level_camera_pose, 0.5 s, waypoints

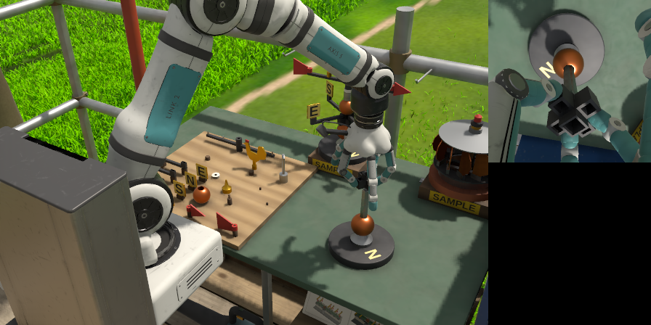R 240 694 988, 3 100 4, 95 -4 31, 34, tips 0 -25 146, 89 -29 145, 15 20 145, -15 21 146, -89 -29 145. Base. Camera 901, -3 54 84, 100 5 0
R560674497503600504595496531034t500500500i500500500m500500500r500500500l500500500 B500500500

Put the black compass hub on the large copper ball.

R560677497503600504595496531019t500513494m494491495r506488494
